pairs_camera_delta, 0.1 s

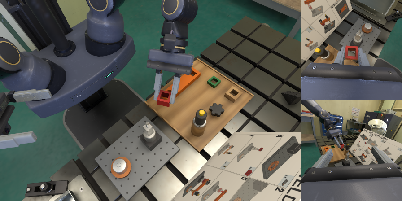R -228 26 410, 99 -14 5, 13 67 -73, 110. L 37 -8 550, -14 95 27, -95 -21 24, 33. Camera 625, -10 -52 -85

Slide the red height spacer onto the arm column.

R: position x=+0 y=+0 z=+0 rotation rx=-0.1 ry=+0.0 rz=+0.0 | L: position x=-19 y=+14 z=-20 rotation rx=+1.0 ry=+5.1 rz=+8.5 grip=-33
